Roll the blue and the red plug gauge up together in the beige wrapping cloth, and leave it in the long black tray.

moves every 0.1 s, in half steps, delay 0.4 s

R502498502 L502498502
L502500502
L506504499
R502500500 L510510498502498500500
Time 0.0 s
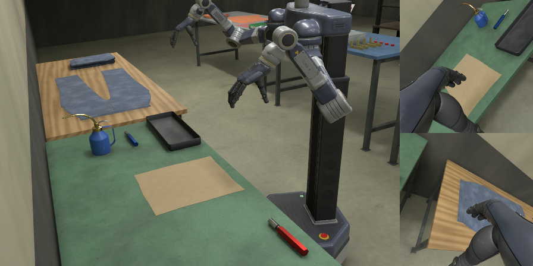C525 R470594746500600500400500494096t515488623i521606624m504606625r487607622l472604602e541596782 L532608552500600500600500507096t515512623i521394624m504394625r487393622l472396602e605617553

L514518497502494498500
L518526496503492497500e521512512
L521534495505492497500e528516516
L528540496505492495500e532522522
L533546499505490495500e535526527
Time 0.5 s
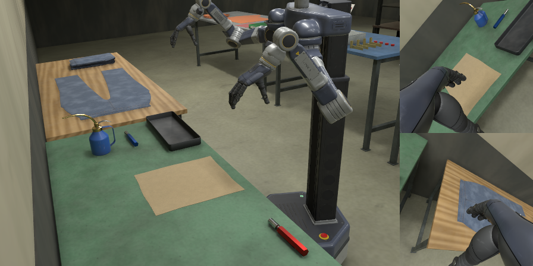C525 R470594746500600500400500494096t515488623i521606624m504606625r487607622l472604602e541596782 L534611552501600501600499509096t515512623i521394624m504394625r487393622l472396602e607619554

L533552503507490496500e538530532
L536556506509488496500e539534538
L537558510509488496500e541534546
L537558516510488498500e541536554
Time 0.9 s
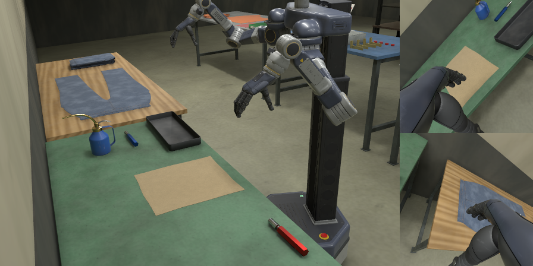C525 R470594746500600500400500494096t515488623i521606624m504606625r487607622l472604602e541596782 L539620551504600505599495515096t515512623i521394624m504394625r487393622l472396602e614624559

L536560523512486499500e537540561
L531558530513486503500e534542566
L524552535513486505500e527542572
L518546541514486507500e520540578
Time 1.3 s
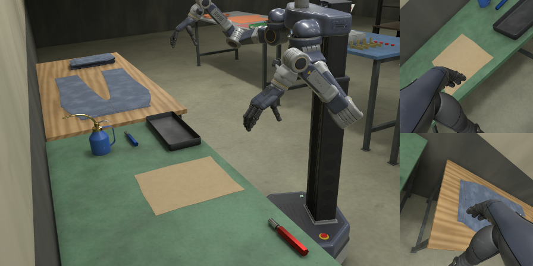C525 R470594746500600500400500494096t515488623i521606624m504606625r487607622l472604602e541596782 L546631553506599512597492523096t515512623i521394624m504394625r487393622l472396602e623632569

L510540545512486509500e510540582
L500532547511488514500e501540584
L492522547510488516500e490538584
L484512545510488518500e480534583
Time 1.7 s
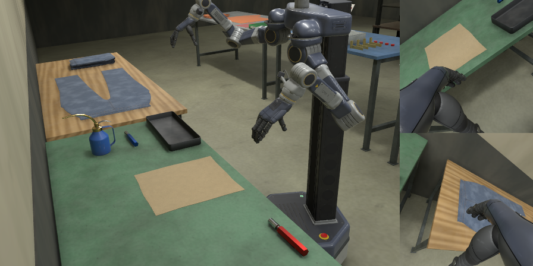C525 R470594746500600500400500494096t515488623i521606624m504606625r487607622l472604602e541596782 L552644560501597522594491532096t515512623i521394624m504394625r487393622l472396602e629641586

L479508542510488518500e468532577
L474508541510492516500e461528570
L472510539511496512500e456524561
L472512537512500508500e452518552
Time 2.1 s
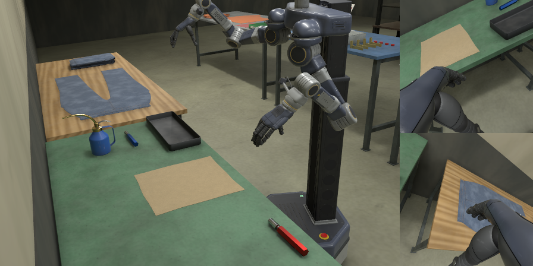C525 R470594746500600500400500494096t515488623i521606624m504606625r487607622l472604602e541596782 L550650571488595530591499541096t515512623i521394624m504394625r487393622l472396602e627650605

L472516537511504504500e450516542
L471516535511508502500e450514532
L472514531508510500500e448512522
L471510525506512499500e446510514
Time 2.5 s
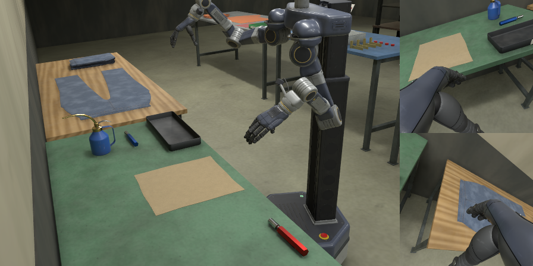C525 R470594746500600500400500494096t515488623i521606624m504606625r487607622l472604602e541596782 L542652581475589538589505546096t515512623i521394624m504394625r487393622l472396602e618655619

L470504521502514500500e446508506
L469498515498514500500e449506499
L471494509496512499500e451506493
L474492502494512499500e454504486
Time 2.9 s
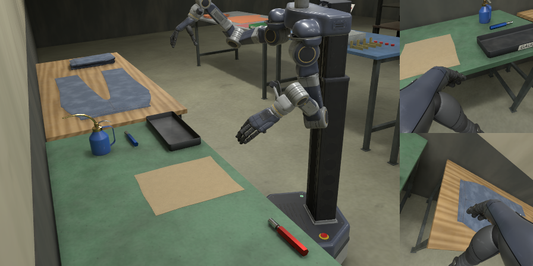C525 R470594746500600500400500494096t515488623i521606624m504606625r487607622l472604602e541596782 L537655588477587544591503541096t515512623i521394624m504394625r487393622l472396602e607658624

L474490496489512498500e457502481
L479488490487512497500e462500476
L485488487487510497500e465500471
L488488482485510495500e470500468
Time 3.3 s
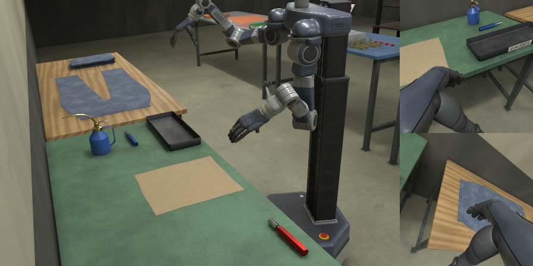C525 R470594746500600500400500494096t515488623i521606624m504606625r487607622l472604602e541596782 L529655591483588544595503530096t515512623i521394624m504394625r487393622l472396602e596659623

L490486476483508496500e474496465
L493484471483506496500e477494464
L497484470482504494500e481494463
L502482465480502494500e485494462
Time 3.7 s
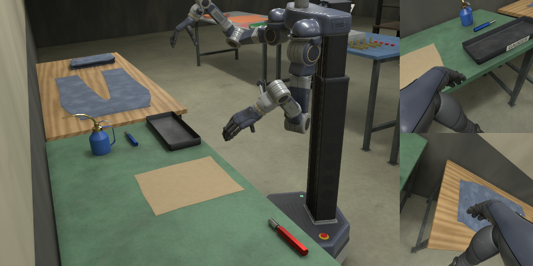C525 R470594746500600500400500494096t515488623i521606624m504606625r487607622l472604602e541596782 L525652588490593536598503522096t515512623i521394624m504394625r487393622l472396602e589659617

L504480464479502497500e489494461
L506480464481500496500e492494465
L509482465483500496500e494492466
L509484469483500496500e499494469
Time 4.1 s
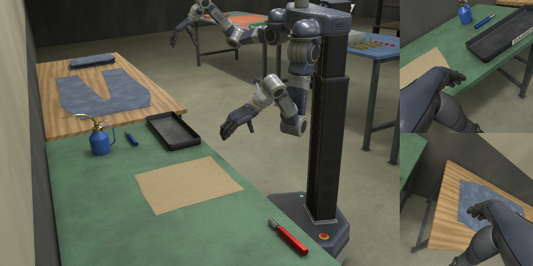C525 R470594746500600500400500494096t515488623i521606624m504606625r487607622l472604602e541596782 L524650581494597524598501519096t515512623i521394624m504394625r487393622l472396602e584658609

L510486473485498497500e501494475
L509488477489498496500e499494480
L508490482491498498500e500494484
L507492486493500497500e501496487
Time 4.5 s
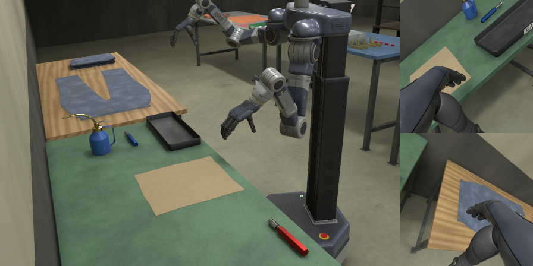C525 R470594746500600500400500494096t515488623i521606624m504606625r487607622l472604602e541596782 L525646573497599510598501518096t515512623i521394624m504394625r487393622l472396602e583656601

L505496493496500499500e500498492
L503498497
hold
hold
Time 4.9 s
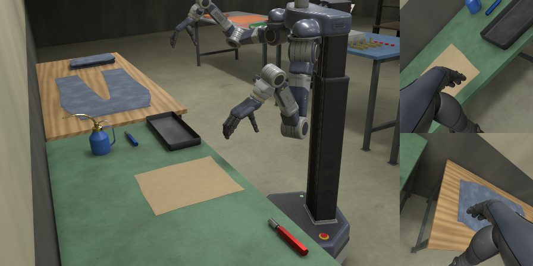C525 R470594746500600500400500494096t515488623i521606624m504606625r487607622l472604602e541596782 L527643568500600501598500519096t515512623i521394624m504394625r487393622l472396602e584655598

hold
hold
hold
L504498499
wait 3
B502504503
B506513509
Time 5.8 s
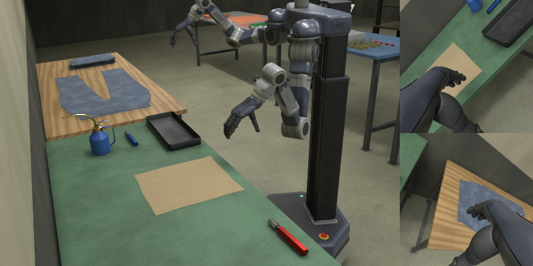C525 R470594746500600500400500494096t515488623i521606624m504606625r487607622l472604602e541596782 L527643567500600500598500519096t515512623i521394624m504394625r487393622l472396602e584655597

R501498496 B512525516
B517536524
B521545530
B523551534
B525555537
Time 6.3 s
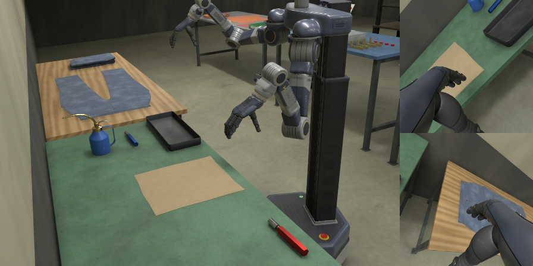C525 R468594741500600499400500492096t515488623i521606624m504606625r487607622l472604602e536596774 L528642563500600500598500521096t515512623i521394624m504394625r487393622l472396602e583655591

B525556538
B524555536
B522550533
B520543529
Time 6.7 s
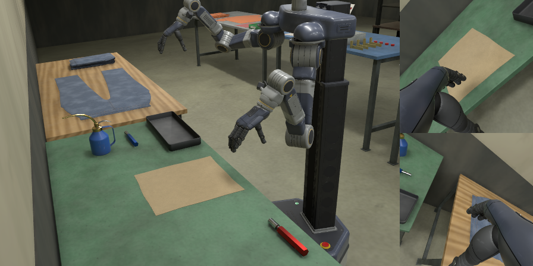C525 R452594698500600500402500481096t515488623i521606624m504606625r487607622l472604602e518596744 L532643529500600500595500532096t515512623i521394624m504394625r487393622l472396602e584655566

B516534524
B511524517
B506512508
hold
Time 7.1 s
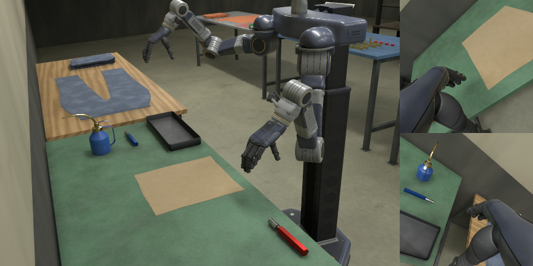C525 R443594662500600500404501472096t515488623i521606624m504606625r487607622l472604602e503596711 L538643501500600501592500540096t515512623i521394624m504394625r487393622l472396602e587655541

hold
hold
hold
hold
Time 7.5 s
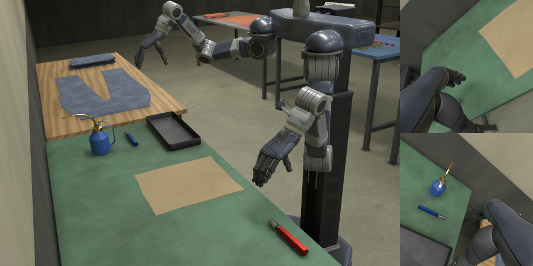C525 R440593646500600501405500468096t515488623i521606624m504606625r487607622l472604602e499596701 L542643489500600501590500544096t515512623i521394624m504394625r487393622l472396602e588655533

hold
hold
hold
hold
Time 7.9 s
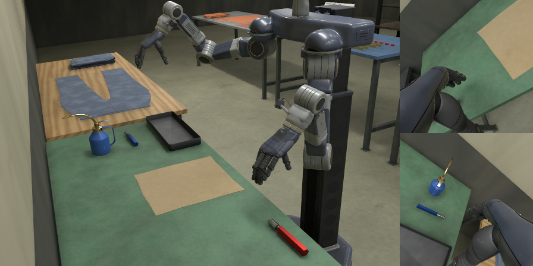C525 R440594648500600500405500468096t515488623i521606624m504606625r487607622l472604602e499596701 L542643490500600500590500544096t515512623i521394624m504394625r487393622l472396602e588655533

hold
hold
Li501500500r500511501l500502501
Li502500500m501500500r500542494l502524507
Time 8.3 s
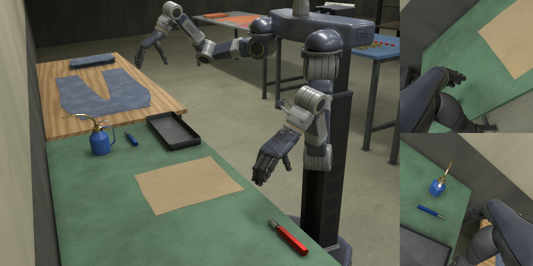C525 R440594648500600500405500468096t515488623i521606624m504606625r487607622l472604602e499596701 L542643490500600500590500544096t515512623i521394624m504394625r487393622l472396602e588655533

Li502500500m502500500r502563467l506554496
Lr503550448l507560468
Ll505537455
Ll501510465
Ll500500486
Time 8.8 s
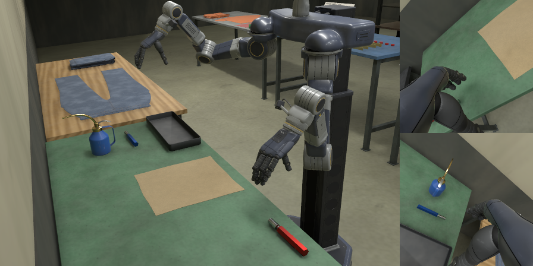C525 R440594648500600500405500468096t515488623i521606624m504606625r487607622l472604602e499596701 L542643490500600500590500544096t515512623i523395624m505394625r487424620l473412608e588655533

Lr500499495l500499494
hold
Ri501500500r500489501l500498501 Lr500500498
Ri502500500m501500500r500458494l502476507 Lr500500499
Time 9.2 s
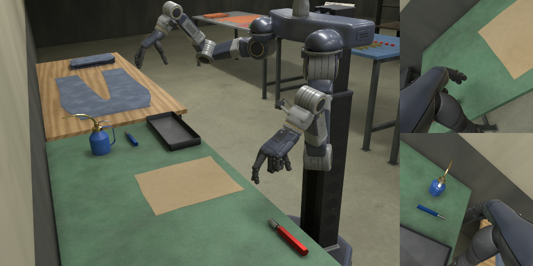C525 R440594648500600500405500468096t515488623i521606624m504606625r487607622l472604602e499596701 L542643490500600500590500544096t515512623i523394624m506394625r490461571l478461564e588655533

Ri502500500m502500500r502437467l506446496
Rm502500500r503450448l507440468
Rl505463455
Rl501490465
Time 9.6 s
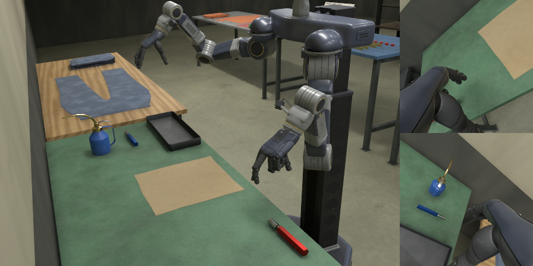C525 R440594648500600500405500468096t515488623i522605624m504606625r487599622l472602603e499596701 L542643490500600500590500544096t515512623i523394624m506394625r490460567l479461560e588655533

Rl500500486
Rt500501500i500498501m500499500r500501495l500501494 Lt500499500i500502501m500501500
R499508494t500509501i500488501m500491500 L503498493t500491501i500512501m500509500
R491520488500498500500t500511501i500486501m500488500 L504498483t500488501i500514501m500512500
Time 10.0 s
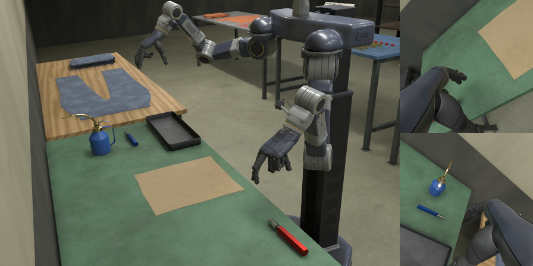C525 R440594648500600500405500468096t515488623i523606624m506606625r490539572l479538570e499596701 L542643490500600500590500544096t515512623i523394624m506394625r490460566l479461560e588655533

R483540477500496500500t500514501i501489500m500488500 L505498466t500486501i501511500m500512500
R472558467500494500500t500512500i501490500m500488500 L505498452t500489500i501510499m500512500
R466570459500494500500t500512500i500489500m500488500 L507498439t500490500i500511500m500512500
R463576455500494502500t500513500i500489500m500488500 L508496428t500488500i500512500m500512500
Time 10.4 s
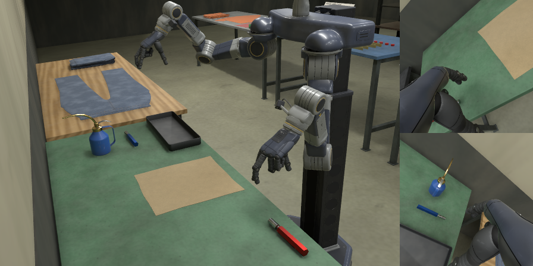C525 R439595647500600500405500468090t515493624i523597626m506601625r490540567l479539560e499597700 L542643489500600500590500544091t515507624i523403626m506399625r490460566l479461560e588655532

R463578455500492502500t500512500i500489500m500488500e496534474 L509496424t500488500i500511500m500512500
R463578455500492500500t500502500i500499500m500499500e496530474 L509496424t500490500i500505500m500505500
R464580457498494500500t501512499i499494499m500494499r500500498l500500498e493528469 L507494424t500497500i500504500m500505500
R462580457498494502500t500503500i500497500m500495500r500500499l501500500 L507494424t500498500m500504500
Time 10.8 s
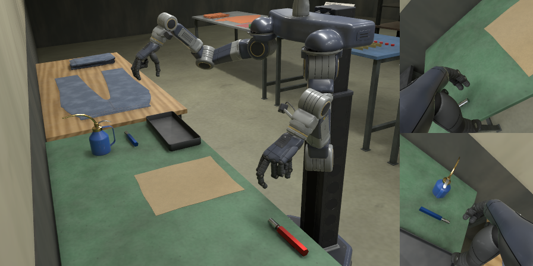C525 R432609639501600500407501464060t515509624i524583626m506585625r490540566l479539560e498605695 L543642477500600501590500544061t515492624i524417625m506415625r490460566l479461560e587651524

R462578457500492502500t500503500m500495500r500500501 L508504428m500502500
R462580457500492502500t500506499i500496499m500497499r500501500l500500501 L508520435498500500500t500491499i499505500m500504499r500500498l500500498
R465580465498494502500t500499500i500499500m500499500r500500501 L506536455t500498500i500502500m500501500r499500500l501500500
R470578476i500501500 L504546481i500499500r500500501
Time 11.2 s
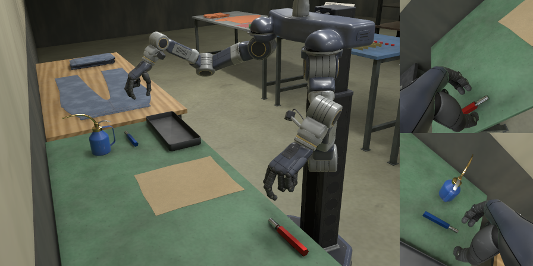C525 R424626629501600500409501459040t516520624i523575625m506577625r490540565l478539559e496611688 L544641460500600501590500544042t515482624i524426625m506424625r490460566l479461560e587646514

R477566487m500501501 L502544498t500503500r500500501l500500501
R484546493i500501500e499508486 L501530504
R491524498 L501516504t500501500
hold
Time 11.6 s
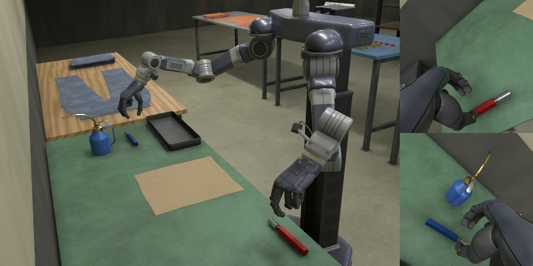C525 R415644620501600500411501454034t515523624i524572625m506573625r490540566l479539560e495617680 L545647447500600501590500544034t515477624i523429625m506428625r490460566l479461559e588644513

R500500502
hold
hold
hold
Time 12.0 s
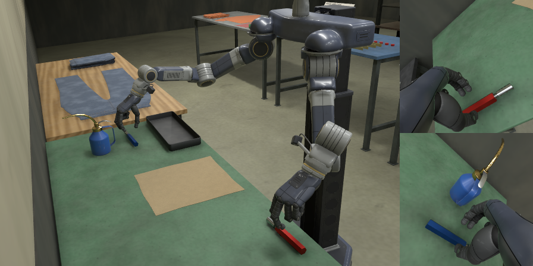C525 R412653618500600500411500454038t515520624i524573625m506573626r490540567l479539560e495618678 L545653447500600500590500544038t515480624i524427625m506427625r490460566l478461560e588646515

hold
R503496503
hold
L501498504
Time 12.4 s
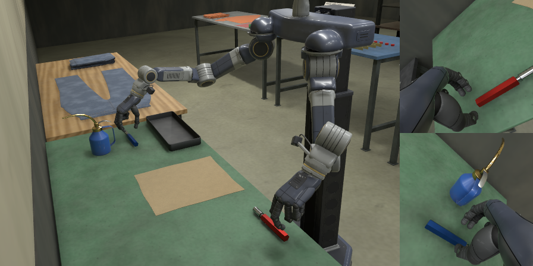C525 R412653618500600500411500454038t515520624i524573625m506573626r490540567l479539560e495618678 L545653447500600500590500544038t515480624i524427625m506427625r490460566l478461560e588646515

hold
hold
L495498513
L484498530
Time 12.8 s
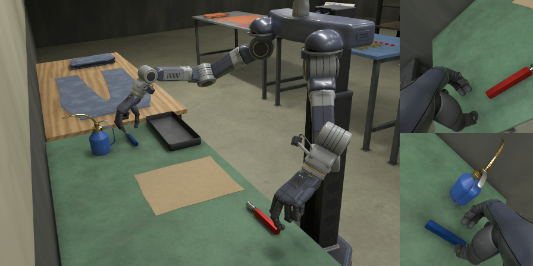C525 R412653619500600500411500454038t515520624i524573625m506573626r490540567l479539560e495618678 L545653448500600500590500544038t515480624i524427625m506427625r490460566l478461560e588646515

L472498549500502500500
R502500502 L463498564
L460498569
L464498566
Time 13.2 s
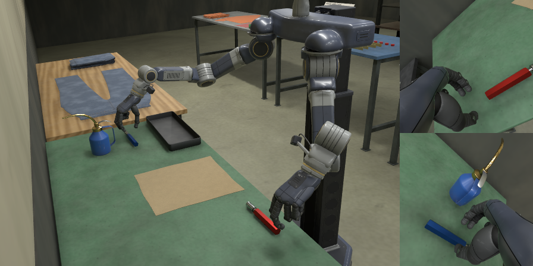C525 R412653619500600500411500454038t515520624i524573625m506573626r490540567l479539560e495618678 L543653451500600500590500544038t515480624i524427625m506427625r490460566l478461560e587647517

R502498502 L473498551
L483498533
L491500516
hold
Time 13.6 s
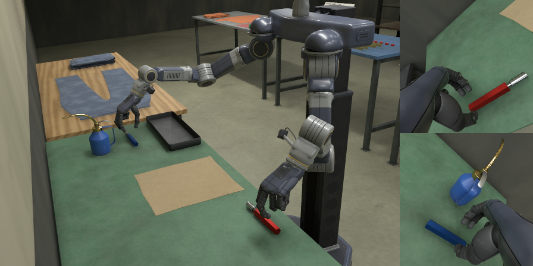C525 R412653619500600500411500454038t515520624i524573625m506573626r490540567l479539560e495618678 L535653465500600500590500543038t515480624i524427625m506427625r490460566l478461560e586652525

L502498502500502500500
hold
hold
R502514502 L500514500
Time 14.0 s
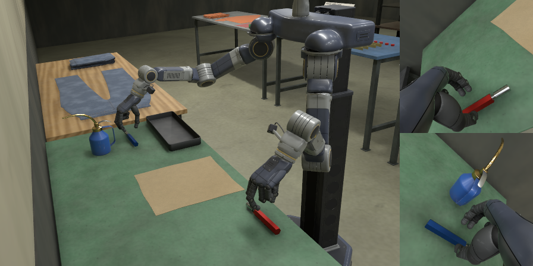C525 R412653619500600500411500454038t515520624i524573625m506573626r490540567l479539560e495618678 L532653469500600500590500543038t515480624i524427625m506427625r490460566l478461560e585653527

R502530502 L500530500
R502542502 L500542502
R502546502 L500548502500498500500
R502542502500502500500 L500542502
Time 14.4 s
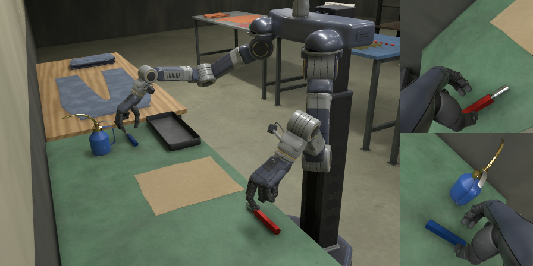C525 R412653619500600500411500454038t515520624i524573625m506573626r490540567l479539560e496619678 L532653469500600500591500542038t515480624i524427625m506427625r490460566l478461560e585653528

R502530502 L500530502
R502514502 L502514502
hold
hold
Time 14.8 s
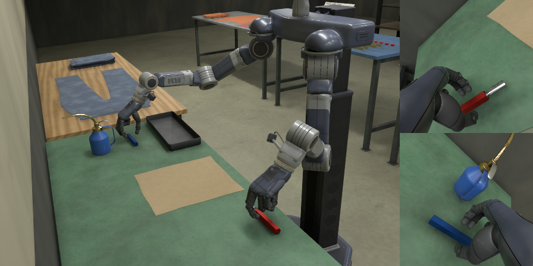C525 R412664619500600500411500455038t515520624i524573625m506573626r490540567l479539560e498623677 L532664469500600500590500543038t515480624i524427625m506427625r490460566l478461560e587655533

hold
hold
Rt500504500i500496500m500496500 Lt500496500i500504500m501504500
Rt500505500i500495500m500495500 Lt500495500i500505500m501505500
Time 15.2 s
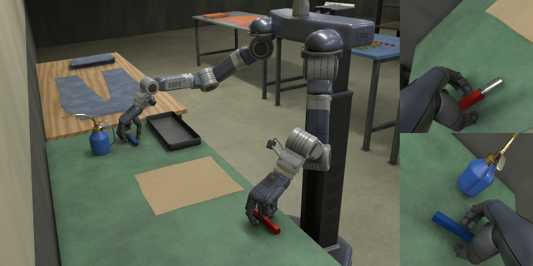C525 R412666619500600500411500455038t515520624i524573625m506573625r490540567l479539560e498623677 L532666469500600500590500543038t515480624i524427625m506427625r490460566l478461560e587655534

Ri500495500m500495500 Lt500495500i500505500m500505500
R502500500t500504500i500495500m500495500 Lt500496500i500505500m500505500
Rt500504500i500495500m500495500 Lt500496500i500505500m500505500
Rt500504500i500495500m500495500 Lt500496500i500506500m500505500
Rt500504500i500495500m500495500 Lt500496500i500506500m500499500
Rt500505500i500494500m500495500 Lt500498500i500506500m500498500
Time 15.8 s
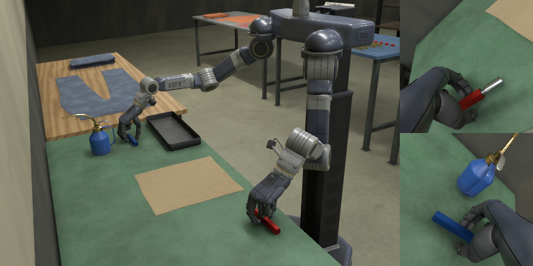C525 R412666619500600500411500455028t515525624i524568625m506568625r490540567l479539560e498623677 L532666469500600500590500543027t515474624i524432626m506433625r490460566l478461560e587655534

Rt500501500i500499500m500499500 L502502502t500497499i500502499m500503499
Rt500506499i499498499m500498499r500500498l500500499 Lt500493498i499504498m500506498r500500498l501500498
Rt501511497i499496498m500496498r500500497l501500497 Lt501489497i499505498m500507498r500500497
Rm500496498 Lr500500497l501500497
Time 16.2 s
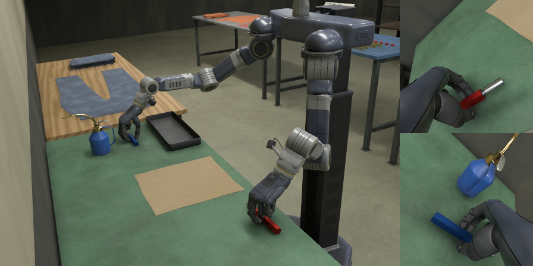C525 R412666619500600500411500455020t515527625i524563626m506563626r490540567l479539560e498623677 L532666469500600500590500543021t515472625i524437626m507434626r490460566l478461560e587655534

Rt501512497i500494499m500494498r500500497l501501497 Lr500500497
Rr500500497 Lr500500497l501500498
R500498502r500500497l500500498 L500498500r500500497l500500498
R504484501r500500497l500500498 L500482500
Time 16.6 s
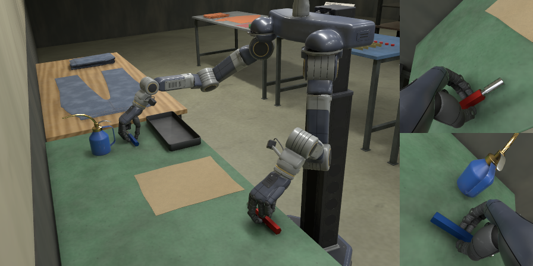C525 R412666619500600500411500455018t515528624i524562625m506562625r490540564l479539557e498623677 L532666469500600500590500543019t515471624i524437625m507437625r490460563l479461557e587656534

R507464505 L498460502r500500497l500500498
R512436508r500501497l500501498e491476516 L492434510e494486466
R518416508 L481424525r500499497l500499498
R529410502 L460448548
